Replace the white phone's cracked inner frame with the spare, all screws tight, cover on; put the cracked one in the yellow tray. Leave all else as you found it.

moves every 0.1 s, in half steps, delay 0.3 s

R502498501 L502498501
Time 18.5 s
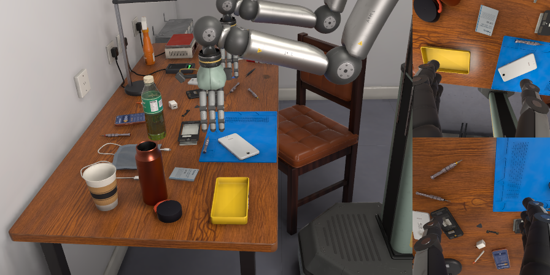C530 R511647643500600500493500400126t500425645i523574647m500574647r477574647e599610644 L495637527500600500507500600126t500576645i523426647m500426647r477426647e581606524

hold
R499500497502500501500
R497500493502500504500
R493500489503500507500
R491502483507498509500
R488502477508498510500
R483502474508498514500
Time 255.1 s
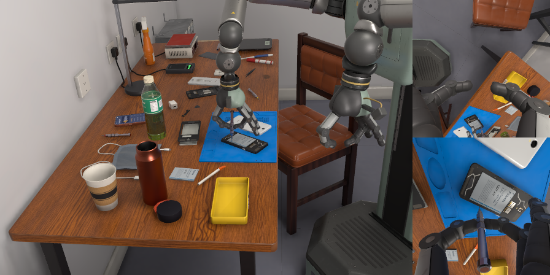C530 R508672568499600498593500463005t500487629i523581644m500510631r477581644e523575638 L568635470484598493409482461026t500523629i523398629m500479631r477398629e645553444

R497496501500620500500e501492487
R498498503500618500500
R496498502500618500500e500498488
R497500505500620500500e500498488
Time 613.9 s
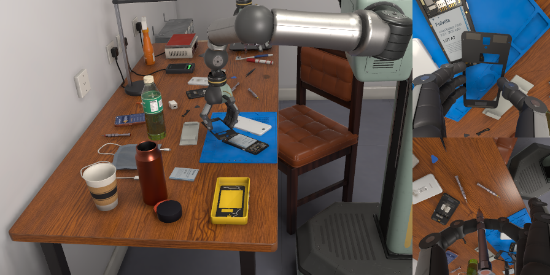C530 R528635672500600500580500440005t500487629i523581644m500510631r477581644e587550713 L505674577500600500416500446051t500536645i523467647m500467647r477467647e526574514

L562514470499468497500e508492475
L539508481500480500500e506484485
L516502493
hold
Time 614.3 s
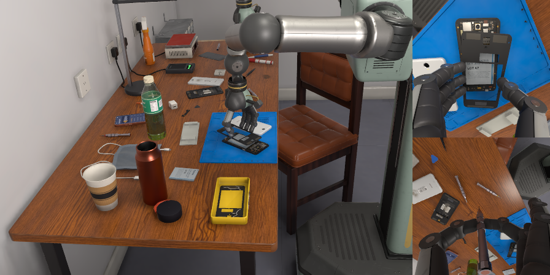C530 R528635672500600500580500440005t500487629i523581644m500510631r477581644e587550713 L518677571500600500431500428051t500536645i523467647m500467647r477467647e528575505

hold
L500498500501500498500
hold
L501502498500500500500
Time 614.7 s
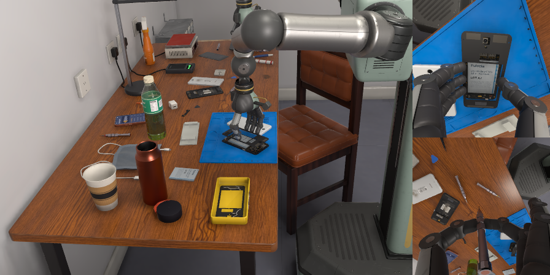C530 R528635672500600500580500440005t500487629i523581644m500510631r477581644e587550713 L519677570500600500432500427051t500536645i523467647m500467647r477467647e528574505

L503510499
L502516501
L500518500
L501514498
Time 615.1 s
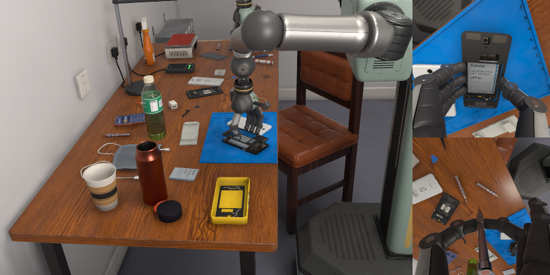C530 R528635672500600500580500440005t500487629i523581644m500510631r477581644e587550713 L519679571501600500432501427051t500536645i523467647m500467647r477467647e528574505

hold
hold
hold
L501502498
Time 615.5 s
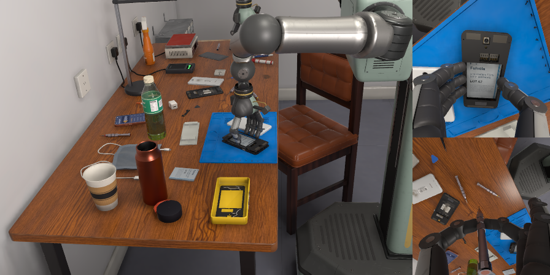C530 R528635672500600500580500440005t500487629i523581644m500510631r477581644e587550713 L519681571501600500432501427051t500536645i523467647m500467647r477467647e528576506

L501506498
L503506499
L502504501
L501502498
L501504498
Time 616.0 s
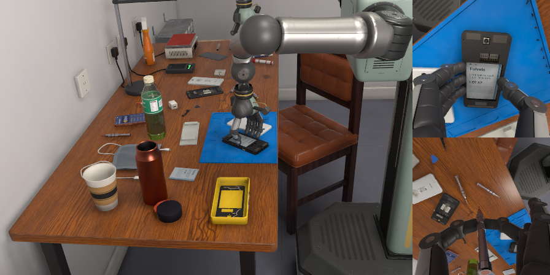C530 R528635672500600500580500440005t500487629i523581644m500510631r477581644e587550713 L519682571501600500432500427051t500536645i523467647m500467647r477467647e528577506

hold
hold
L501502498t500495499
L501500498t500497500i500501500m500501500r500501500
Lt500499500i500499500m500499500r500499500
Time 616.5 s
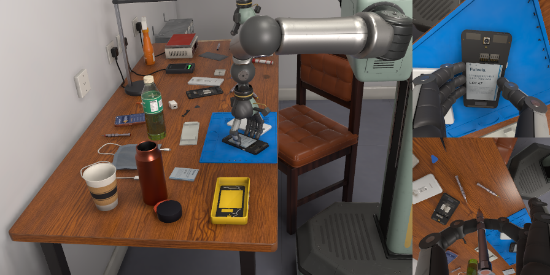C530 R528635672500600500580500440005t500487629i523581644m500510631r477581644e587550713 L519683571501600500432501427051t500536645i523467647m500467647r477467647e527577506

L501502498503500499500t500501500r500498500
L503502499504500498500m500498500
Li500499500r500498500
Lr500499500
Li500498500
hold
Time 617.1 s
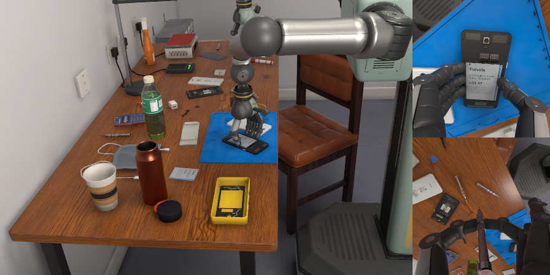C530 R528635672500600500580500440005t500487629i523581644m500510631r477581644e587550713 L519683571502600502432502427052t500536645i523466647m500466647r477466647e528578505

L501504498
L501506498
L503508499t500501500
L503512499m500501500
L503514499
L504516498
Lt500501501i500500501
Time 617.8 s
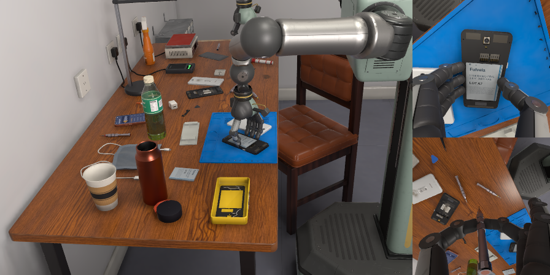C530 R528635672500600500580500440005t500487629i523581644m500510631r477581644e587550713 L519683571501600501432502427053t500536644i523465646m500465646r477465647e528578505

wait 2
L503516499
L503520499
L504522498
L502524497
L502528497t500501502
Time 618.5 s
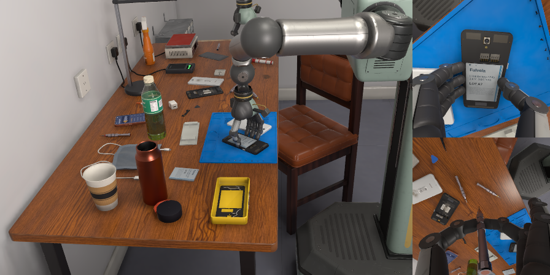C530 R528635672500600500580500440005t500487629i523581644m500510631r477581644e587550713 L519684571501600501432502427053t500536644i523465646m500465646r477465646e528578505

L504530498m500501501
Lr500501500
Li500501501
L502530497
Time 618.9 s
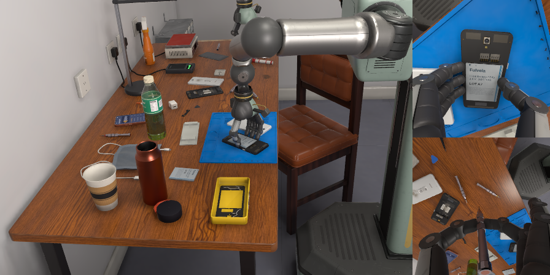C530 R528635672500600500580500440005t500487629i523581644m500510631r477581644e587550713 L519684571501600501432501427053t500536645i523465646m500465646r477465646e527579505

hold
Lr500500501
L502522497
L502512497
L504504498
L504494498
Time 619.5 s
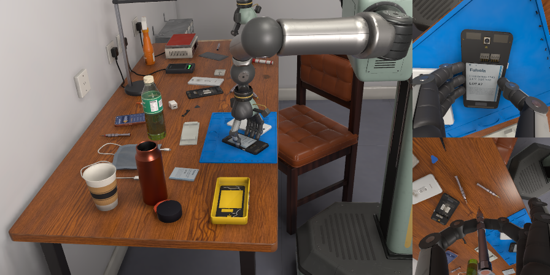C530 R528635672500600500580500440005t500487629i523581644m500510631r477581644e587550713 L519683571501600501432501427053t500536645i523465647m500465647r477465647e527578505

L504476498500500500500i500501500
L503458499499500502500
L503448499t500499499i500500499m500500499r500500499e507464500
L503452499499500502500
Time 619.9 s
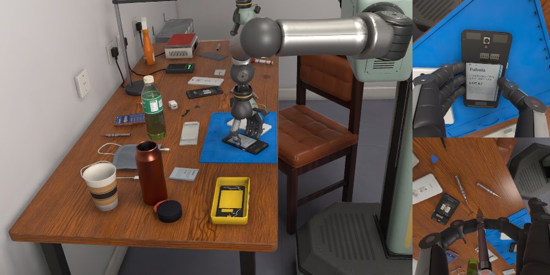C530 R527635672500600500580500440005t500487629i523581644m500510631r477581644e587550713 L519681571502600501432502427053t500537646i523466647m500466647r477465647e528577505

L501470498
Lm500499500
hold
hold
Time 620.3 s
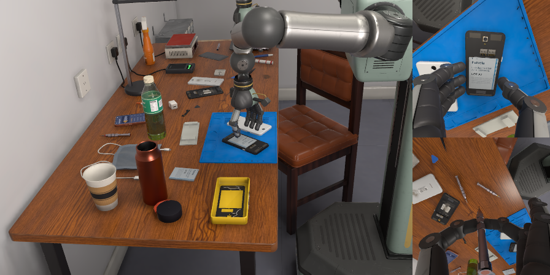C530 R528635672500600500580500440005t500487629i523581644m500510631r477581644e587550713 L519672571500600500432500427052t500536645i523466646m500466646r477466646e529571504

L503500499
hold
L503500499
hold
hold
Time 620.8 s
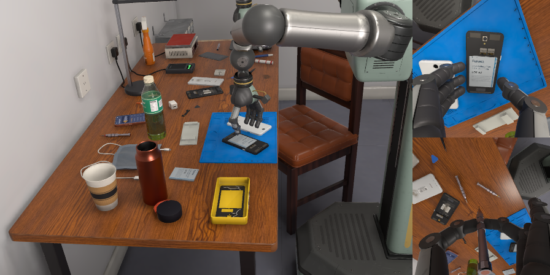C530 R528635672500600500580500440005t500487629i523581644m500510631r477581644e587550713 L519672571500600500432500427053t500536645i523466646m500466646r477466646e529571504

L496456475498516503500e516462484
L491412448495532504500e538418464
L491394437494538506500e549414452
L492398435496538507500e556422452
L489410428494542506500e563428449
L485416419494546506500e567446442
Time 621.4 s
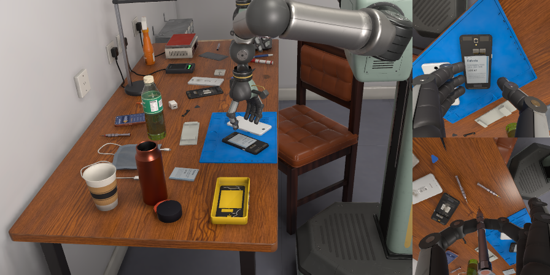C530 R527635672500600500580500440005t500487629i523581644m500510631r477581644e587550713 L517660564498600498421497438053t500536645i523466646m500466646r477466646e536557497

L486422417495546509500e567468435
L486428417497548510500e566484432
L487460425498544508500
L489494436498540508500
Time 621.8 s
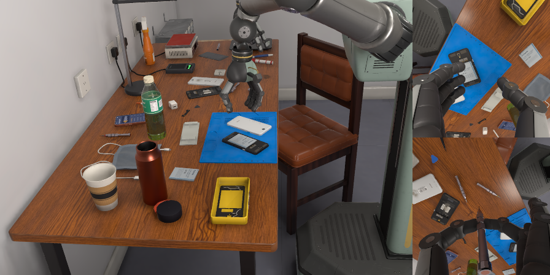C530 R528635672500600500580500440005t500487629i523581644m500510631r477581644e587550713 L514641548492600497406491467053t500536645i523466646m500466646r477466646e551546483

L490512438498538508500
Rt500522481m500467471 L490512443499534506500
L495506465498522503500
L500500488
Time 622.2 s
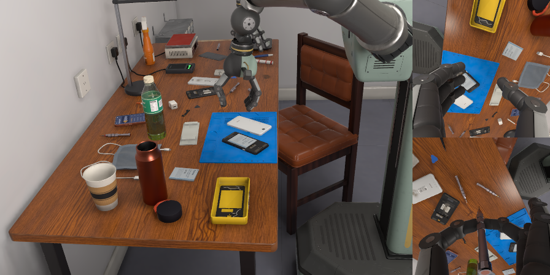C530 R528635671500600500580500440005t500487629i523581644m500510631r477581644e587550713 L510635531484599501401484502053t500536645i523466646m500466646r477466646e561550469

hold
hold
hold
hold
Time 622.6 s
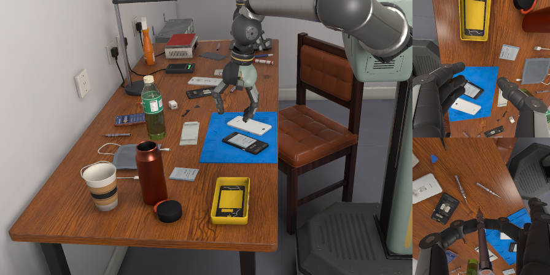C530 R528635671500600500580500440005t500487629i523581644m500510631r477581644e587550713 L509635526483598502402483512053t500536645i523466646m500466646r477466646e564552466

B499500503
B498501513
B495501528
B492501542
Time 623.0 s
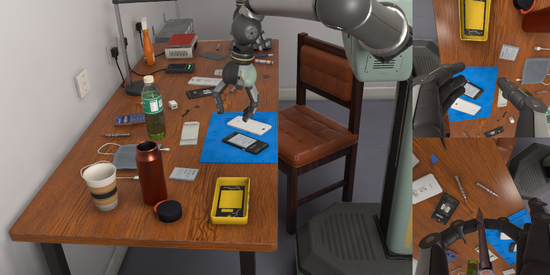C530 R528635671500600500580500440005t500487629i523581644m500510631r477581644e587550713 L509635526483598502402483512053t500536645i523466646m500466646r477466646e564552466

B490502554
B488503563
B487503569
B487502572
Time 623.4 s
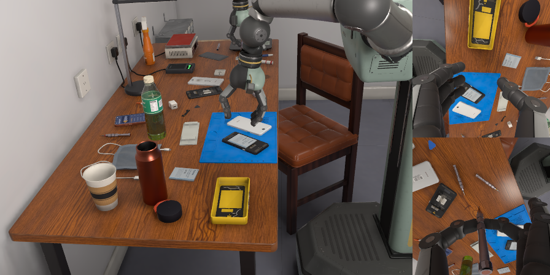C530 R522636660500600500585500448005t500487629i523581644m500510631r477581644e575550705 L518636514483599500402483502053t500536645i523466646m500466646r477466646e582552457

B487502571
B487502569
B489502561
B490502553
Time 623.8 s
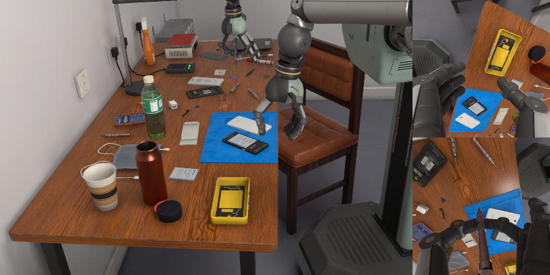C530 R514635629500600500595500470005t500487629i523581644m500510631r477581644e556550688 L544636486483598496404483479053t500536645i523466646m500466646r477466646e616552447

B492502541
B495501528
B498500513
hold
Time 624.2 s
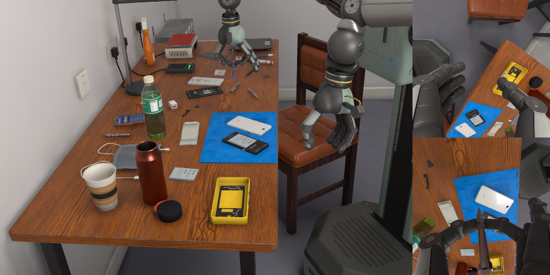C530 R513635610500600500599500484005t500487629i523581644m500510631r477581644e545550673 L564636473484598494408483465053t500536645i523466646m500466646r477466646e643552445

hold
hold
hold
hold
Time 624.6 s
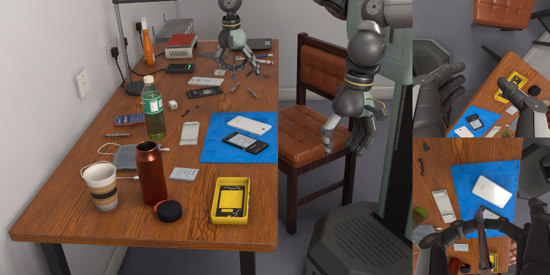C530 R512636605500600500599500488005t500487629i523581644m500510631r477581644e544550671 L569636470484598493409483462053t500536645i523466646m500466646r477466646e646552445

hold
hold
R500514481497526501500
R498528460496550502500
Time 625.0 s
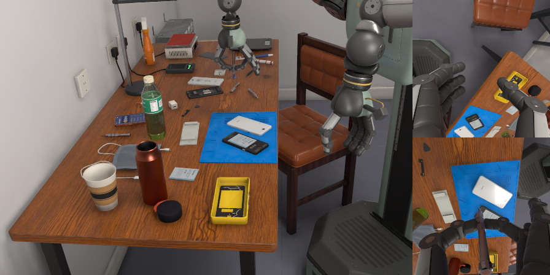C530 R513635605500600500599500488005t500487629i523581644m500510631r477581644e544550671 L569635470484598493409483462053t500536645i523466646m500466646r477466646e646552445

R498532452496560502500
R498532452496562502500
R498532452493560503500e478512463
R498532452495560504500
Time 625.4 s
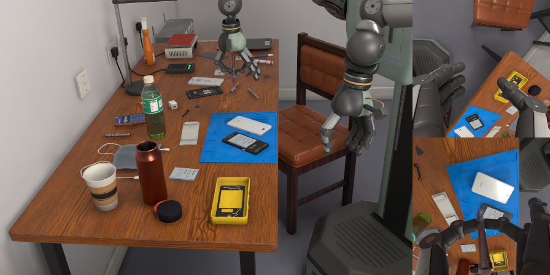C530 R512640598499600498591501459005t500487629i523581644m500510631r477581644e540552666 L569635470484598493409483462053t500536645i523466646m500466646r477466646e646552445

R500530453495560504500
R498532452495562504500
R498532452497562505500
R498534452497560505500e479514441
